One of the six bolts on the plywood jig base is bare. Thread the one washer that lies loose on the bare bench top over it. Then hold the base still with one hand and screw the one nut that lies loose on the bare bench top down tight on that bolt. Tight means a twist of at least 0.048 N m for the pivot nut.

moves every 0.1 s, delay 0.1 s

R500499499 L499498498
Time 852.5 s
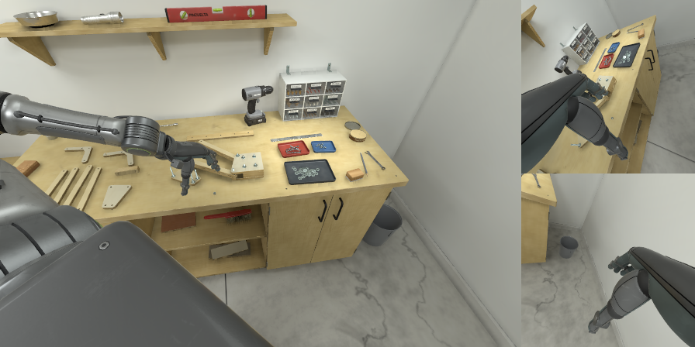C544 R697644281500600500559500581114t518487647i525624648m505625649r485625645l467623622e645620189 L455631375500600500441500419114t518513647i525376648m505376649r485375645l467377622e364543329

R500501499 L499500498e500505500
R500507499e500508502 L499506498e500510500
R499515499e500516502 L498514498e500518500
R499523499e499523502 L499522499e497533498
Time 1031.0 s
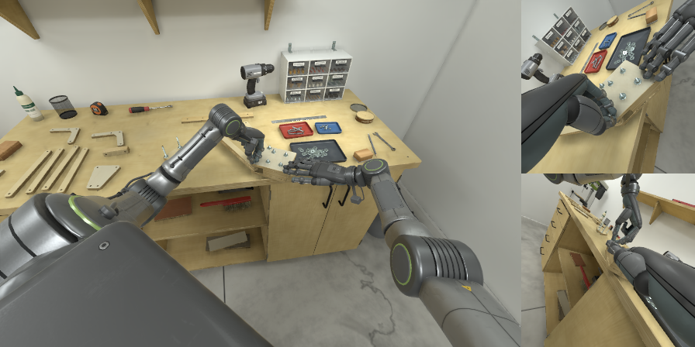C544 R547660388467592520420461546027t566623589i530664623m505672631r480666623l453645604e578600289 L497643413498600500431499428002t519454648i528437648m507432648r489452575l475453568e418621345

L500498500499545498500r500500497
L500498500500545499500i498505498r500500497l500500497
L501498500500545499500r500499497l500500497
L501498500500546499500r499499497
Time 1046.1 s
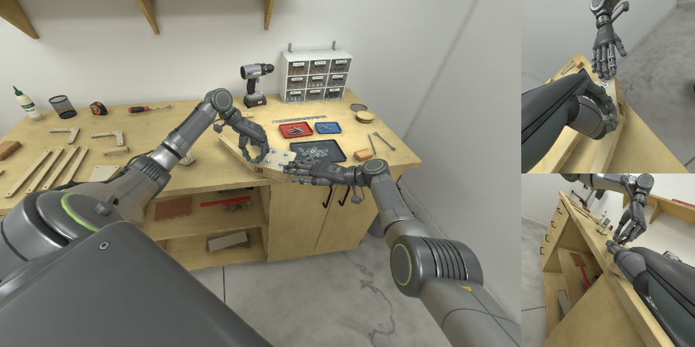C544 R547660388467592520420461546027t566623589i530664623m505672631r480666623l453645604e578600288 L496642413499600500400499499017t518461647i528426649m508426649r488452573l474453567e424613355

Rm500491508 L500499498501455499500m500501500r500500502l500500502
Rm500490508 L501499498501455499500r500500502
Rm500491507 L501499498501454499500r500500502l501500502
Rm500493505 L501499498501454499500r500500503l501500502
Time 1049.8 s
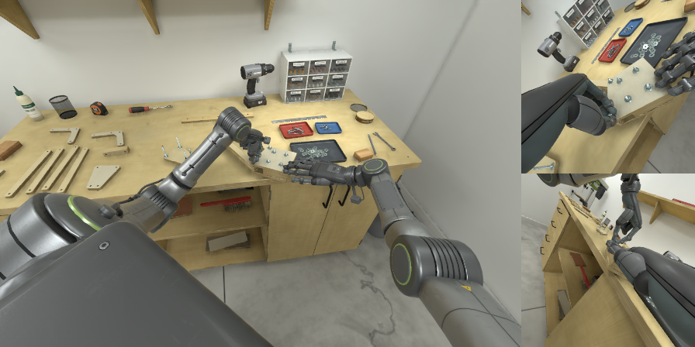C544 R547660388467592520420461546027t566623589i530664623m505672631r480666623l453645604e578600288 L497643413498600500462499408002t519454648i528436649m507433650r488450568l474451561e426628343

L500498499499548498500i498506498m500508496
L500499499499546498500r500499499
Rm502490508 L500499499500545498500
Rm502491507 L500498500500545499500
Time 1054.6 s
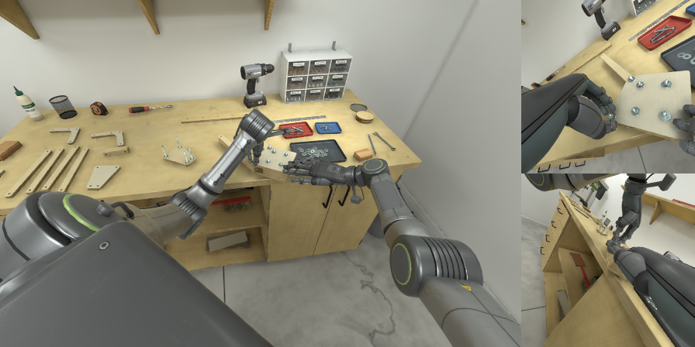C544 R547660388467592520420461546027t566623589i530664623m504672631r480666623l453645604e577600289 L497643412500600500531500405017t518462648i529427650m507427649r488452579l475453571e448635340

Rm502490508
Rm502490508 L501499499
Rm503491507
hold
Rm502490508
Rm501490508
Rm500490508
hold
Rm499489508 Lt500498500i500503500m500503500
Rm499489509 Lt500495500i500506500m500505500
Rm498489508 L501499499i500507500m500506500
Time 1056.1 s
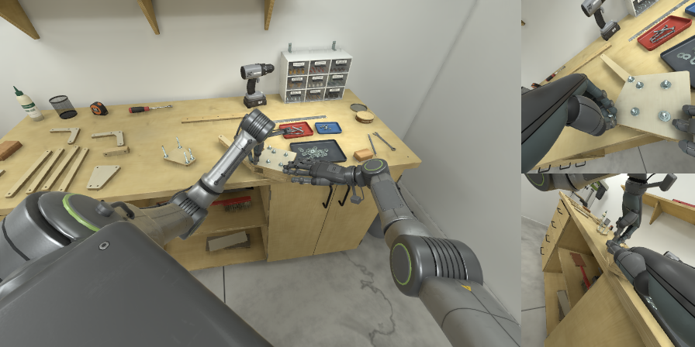C544 R547660388467592520420461546027t566623589i530664623m504672631r480666623l453645604e577600288 L497643413500600500530500405005t518457648i529437650m507432650r488452579l475453571e449635340

Rm502491507 Lt501493497i498503498m500506497r500499497l500500498
Rm502490508 L500499499t501492497i498504498m500508497r500500496l501500497
Rm502490508 Lt501491497
Rm502490508 L500499499500504500500t500492497r500500497l501499497
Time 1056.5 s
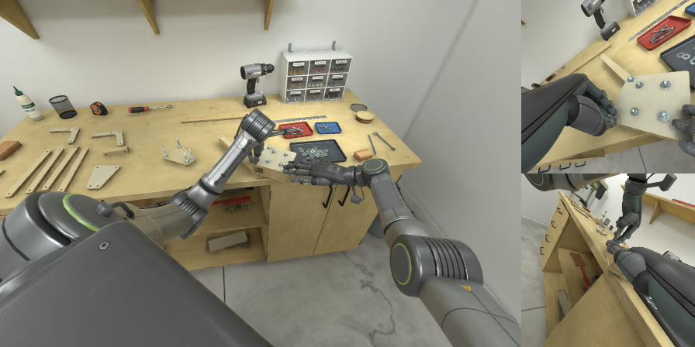C544 R547660388467592520420461546027t566623589i530664623m505672631r480666623l453645604e577600288 L497643412500600500530500405003t518455648i528438648m507432650r488452576l475453569e449635340

Rm502489508 L500499499500512500500r500500497l501499497
Rm501489508 L499499499500523500500r500500497
L499499499500536500500r500499497l500500497
Rm500489508 L499499498500546499500r500499497
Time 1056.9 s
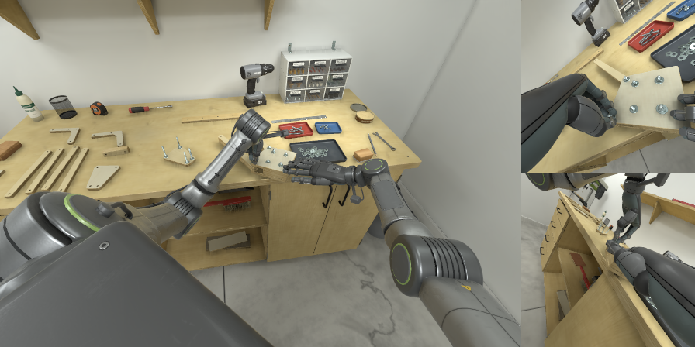C544 R547660388467592520420461546027t566623589i530664623m506672631r480666623l453645604e577600288 L497643413499600500513500401002t518456647i528439648m507432650r489452572l475453565e445634340

Rm499490508 L499499498499551499500t500489497r500499497l500500497
L498499499499553499500t500488496i499503499m500507497r499499497l500499497
Rm499491507 L499499499499552499500t500488496i499505498
L499499499500551498500r499499498
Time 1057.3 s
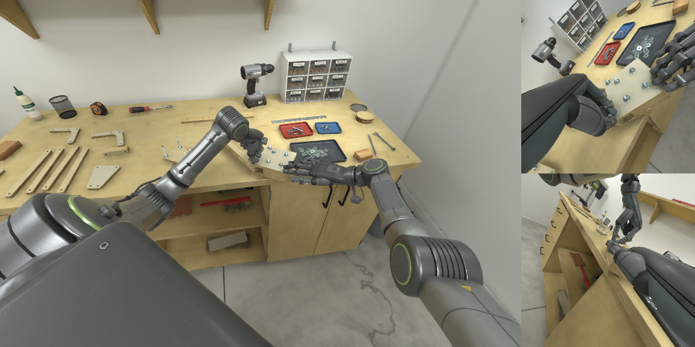C544 R547660388467592520420461546027t566623589i530664623m505672631r480666623l453645604e578600289 L497643413498600500455499411002t519455647i528438649m508433650r488451568l475452562e427628343

Rm500491507 L499499499500548498500r500498499l500499499
Rm501491507 L499499500500547498500t499488496r500498499
Rm502491507 L499499500499546499500
L499499500499545499500
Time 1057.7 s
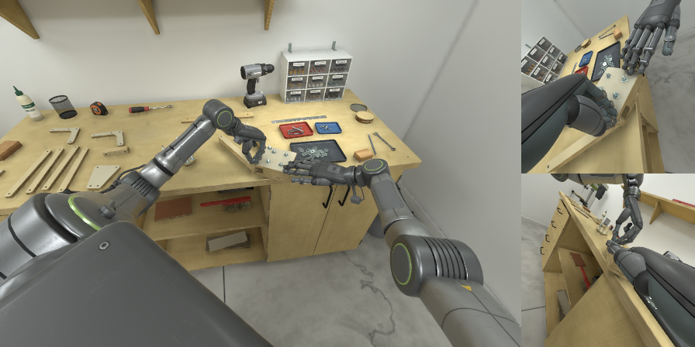C544 R547660388467592520420461546027t566623589i530664623m504672631r480666623l453645604e578600289 L497643413499600500413499451002t519455647i528439648m508433650r488449567l474451561e417619347

Rm502491508 L500499500499545499500
Rm502491508 L500499500500546499500
Rm502490508 L500499500500548500500
L500499501500551500500
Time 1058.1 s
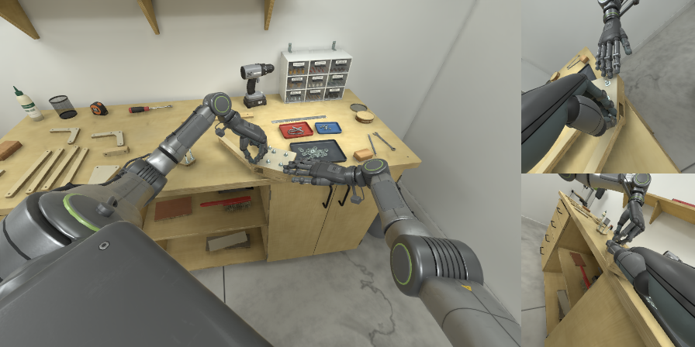C544 R547660388467592520420461546027t566623589i530664623m506673631r480666623l453645604e578600289 L497643413500600501400500503002t519455647i528438648m508433649r488449567l474451561e421614353

Rm501491507 L501499500499552500500
Rm500491507 L501499500499547500500
Rm499491507 L501498499499538501500
L501498499499524501500
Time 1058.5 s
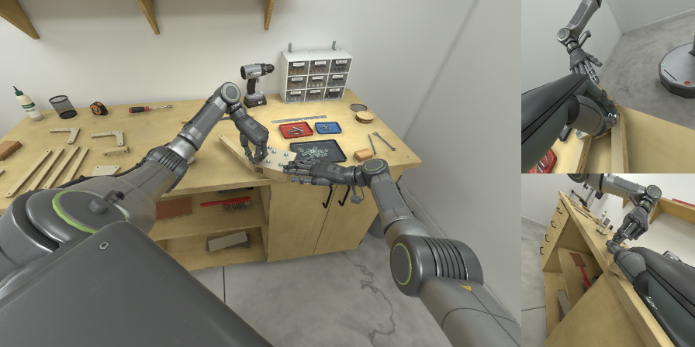C544 R547660388467592520420461546027t566623589i530664623m506673631r480666623l453645604e577600288 L496643413501600501418500557002t519455647i528438649m508433649r488449567l474451561e436609361

Rm498491507 L501498499499512501500
Rm498491507
Rm497491507
hold
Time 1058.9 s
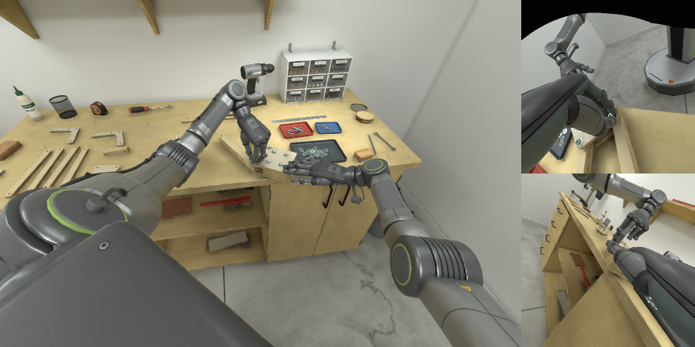C544 R547660388467592520420461546027t566623589i530664623m505672631r480666623l453645604e578600288 L497643413501600499428501569002t519455647i528438649m508433650r488449567l474451561e443606363

Rm498491507 L501499498t498491497i498505498
Rm499491507 Lt499495498i499503499m500503498
Rm500491507 L501498498t500499500i500501500m500501500
Rm501491507 L501498499501498500500t501500500i500499500m500499500
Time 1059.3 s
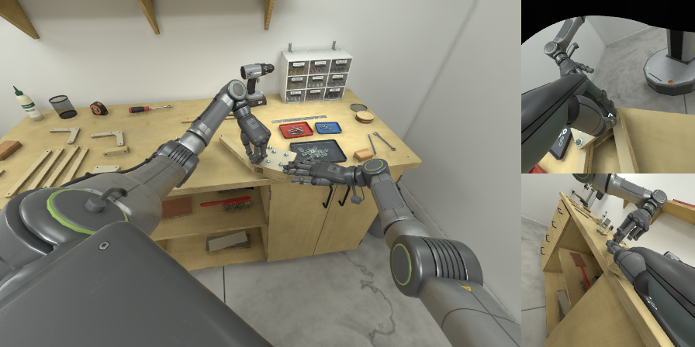C544 R547660388467592520420461546027t566623589i530664623m504672631r480666623l453645604e578600288 L497643413500600499428501569003t519456647i528438649m508433649r488449567l474451561e444606363

Rm502491507 L500498499501495500500i500499500
L500498499500488500500t500500499i500499500m500498500
Rm502490508 L500497499500479500500t499501499i500499499m500498500
L500497498500470500500t499504500i500495500m500495500
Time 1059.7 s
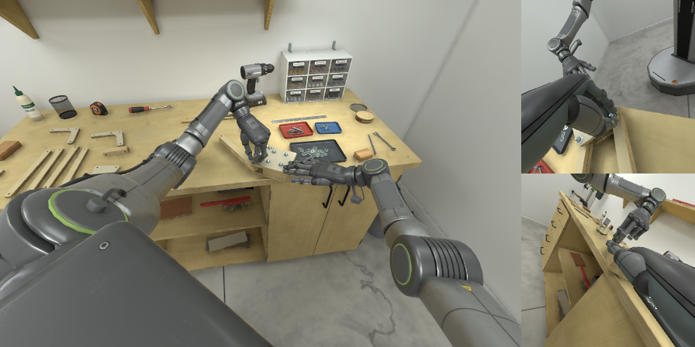C544 R547660388467592520420461546027t566623589i530664623m506673631r480666623l453645604e577600288 L496643413500600500422500563006t520457647i529436649m508432650r488449567l474451561e442607362

Rm500489508 L500498498500461500500t499506500i501490500m500495500r500501502l500500503
Rm499489508 L499498497500455500500t499504501i500490500r500503507l500502504
Rm498489508 L499499497501452499500i499496500r500502505l501502507
L500499497501452499500t500499500l501501504
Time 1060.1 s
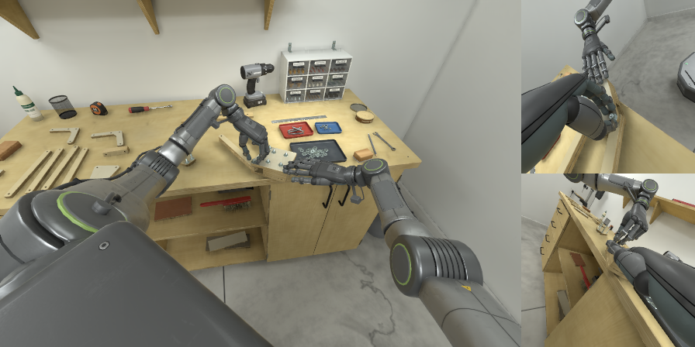C544 R547660388467592520420461546027t566623589i530664623m505672631r480666623l453645604e577600288 L496642413499600500402499521019t518463648i529426649m508427650r488451571l474452564e430611357

Rm498489508 L500499498501453499500t500499500r500500502l500500504
L501499498501454499500r500500502l500500502
Rm500490508 L501499498501455499500r500500502l500500502
Rm501490508 L501499498501455499500r500500502l501500502
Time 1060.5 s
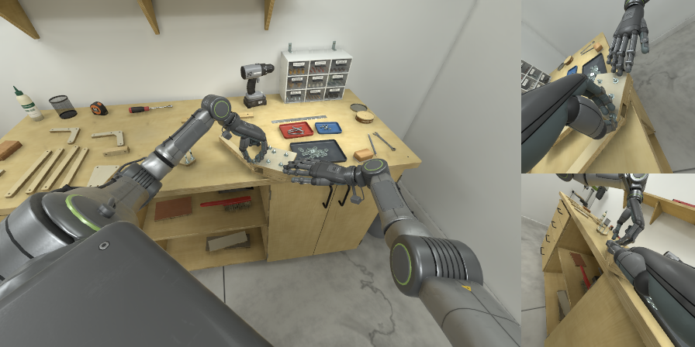C544 R547660388467592520420461546027t566623589i530664623m504672631r480666623l453645604e578600288 L497642413499600500406499465017t518462648i528427649m508427650r488451574l474453569e418616350

Rm502491508 L501499498500455499500r500500502
Rm502490508 L501499498500453499500r500500502
Rm502489508 L501499498500449500500r500500502l500501501
Rm502490508 L501499498501444501500
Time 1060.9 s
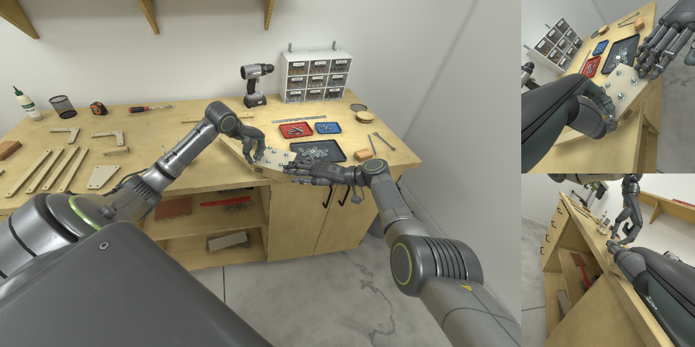C544 R547660388467592520420461546027t566623589i530664623m505672631r480666623l453645604e578600288 L497643412501600499445500416017t518462648i528427649m508427650r488452577l475453571e420624344

Rm501489508 L502499498501441501500r500501502
L502500498500441501500
Rm500489508 L502500498500449501500
L502501498500460501500
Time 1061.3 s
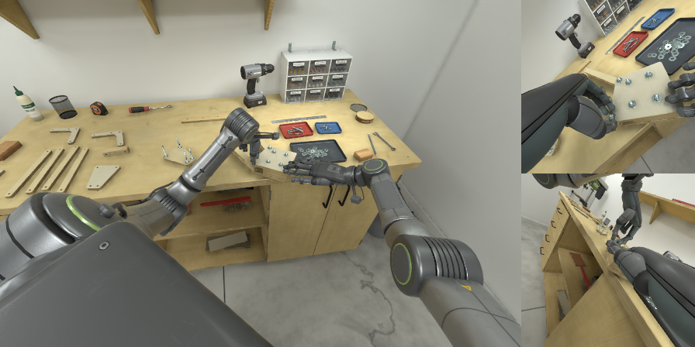C544 R547660388467592520420461546027t566623589i530664623m506672631r480666623l453645604e577600289 L497643413501600500503500400017t518462648i528427649m508427650r488452579l474454571e435632341

Rm499489508 L501501497500476502500
hold
Rm498490508
hold
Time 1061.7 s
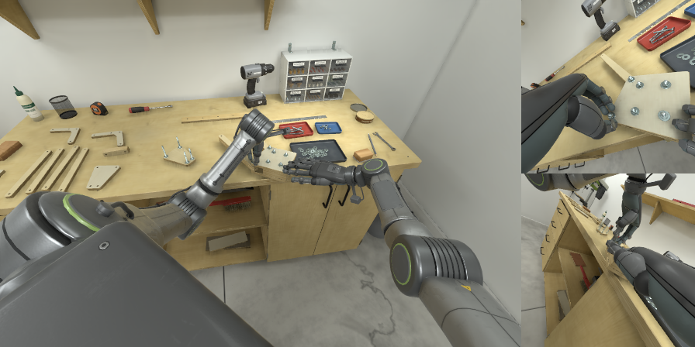C544 R547660388467592520420461546027t566623589i530664623m505672631r480666623l453645604e577600289 L497643412500600500531500405017t518462648i528427649m508427650r488453579l474454571e448635340

L501499499500500500500
Rm500490508
hold
Rm501489508 Li500499500m500501499
Rm501489509 L501499499t500497500i500503500m500505499
Rm502489509 L501499500t500496500i500504500m500505500
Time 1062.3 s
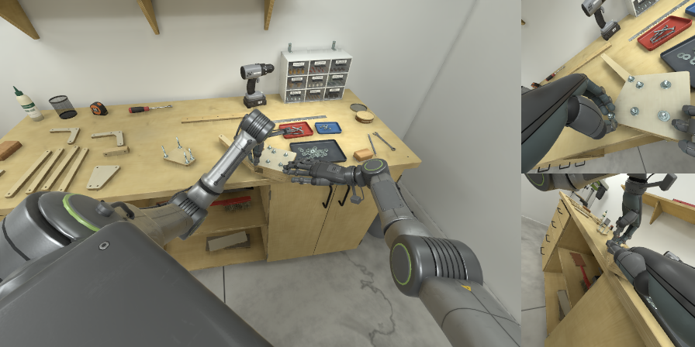C544 R547660388467592520420461546027t566623589i530664623m505672631r480666623l453645604e577600288 L497643412500600500531500405017t518462648i528426649m508427649r488453579l474454571e449635340

Lt500496500m500505500
Rm501489508 L501499500500502500500t500496500i500504500m500499500
Rm501490508 L501499499500508500500t500496500i500504500
Rm500490508 L500499499500517500500t500496500i500504500
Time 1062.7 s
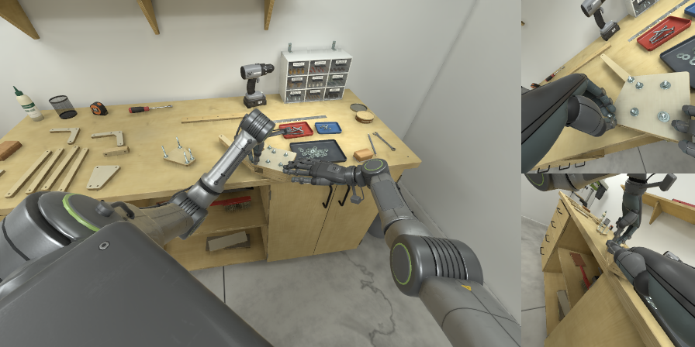C544 R547660388467592520420461546027t566623589i530664623m506672631r480666623l453645604e577600288 L497643413500600500529500404008t518457648i528431649m508430649r488453579l474454571e449635340

Rm500489508 L499499499500529500500t500496500i500505500
Rm499490508 L499499499500541500500t499501500i500505500
L498499499500549500500i500505500
Rm499489508 L498499499500553500500t500493498i500501499m500503499r500500499l501500499
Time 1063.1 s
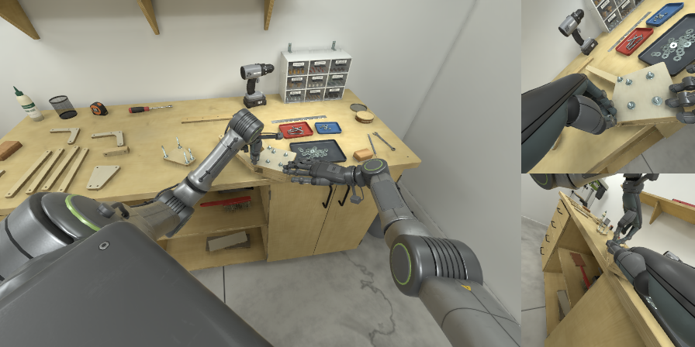C544 R547660388467592520420461546027t566623589i530664623m505672631r480666623l453645604e577600289 L497643413499600500493500400006t519457649i528437649m508429649r488453579l474454571e439633341

Rm499490508 L498499499500553499500t501487496i499502498m499505498r500500497l501500497
Rm500490508 L499499499500552499500t501484495i499503498m499506498r500500496
Rm500489508 L499498500500550498500r500500496l501499497
Rm501490508 L499498501499547498500m500506497r500500496l501499497
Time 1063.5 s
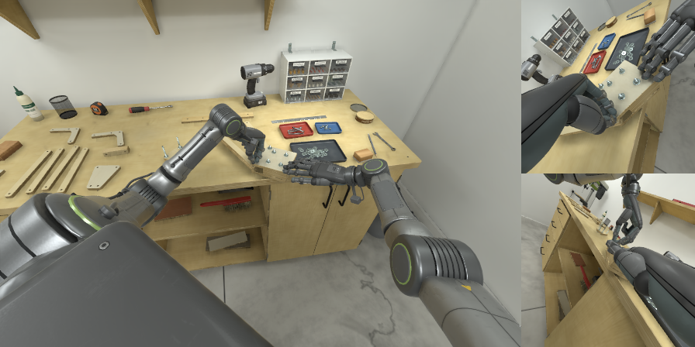C544 R547660388467592520420461546027t566623589i530664623m504673631r480666623l453645604e578600289 L497643413498600500435499424000t520453648i528439648m507430649r488453576l475454568e422625344

L499498501499546498500t499489496l501499497
Rm502489508 L500498501500545499500m500507497r500500497l500500497
Rm502490508 L500498501500545499500t496490497r500499497l500500497
L500498501500546499500r500499497
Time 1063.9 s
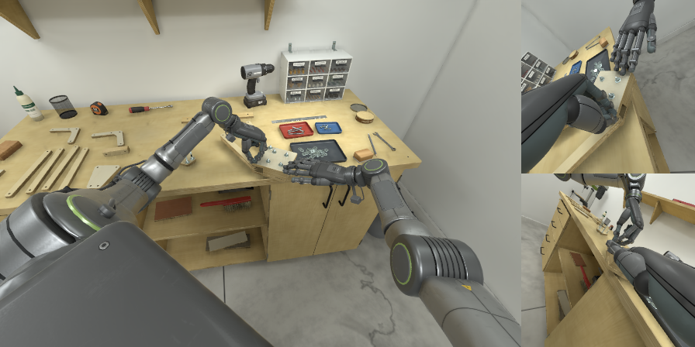C544 R547660388467592520420462546027t566623589i530664623m506673631r480666623l453645604e578600289 L497643413499600500405499469000t522451647i527441647m507430649r489453572l475453564e418617349

Rm500489508 L501498501499548499500t495491497r500499497l500499497
L501498500499550499500
R500501495498500498500m499489508 L502498500500552500500r499499498
Rm498489508 L502498499500550500500r499498499l500499499
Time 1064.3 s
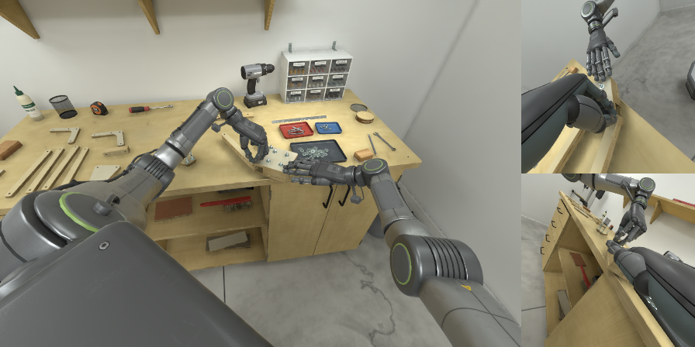C544 R547660388467592520420462546027t566623589i530664623m506672631r480666623l453645604e578600288 L496643413500600500403500525000t521452648i527441647m507431649r489452568l474452561e427612356

L503498499500543500500
Rm498489508 L503498498499532500500
Rm498490508 L503498498m500505497r500498499l500499500
Rm499491507
